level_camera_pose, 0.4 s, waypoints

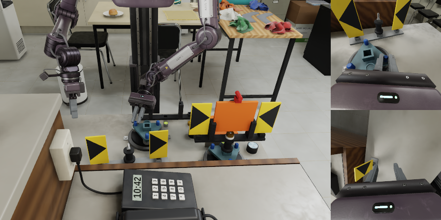R -326 593 794, 3 94 -34, -40 32 86, 44. L -106 694 886, -23 50 -83, -96 0 27, 14. Base. Camera 764, 2 58 81, 100 -3 0
R418648449503594466460532586044 L474673471477550417404500527014 B500500500

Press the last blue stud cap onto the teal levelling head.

R419648449 L474673471477550417404501527026
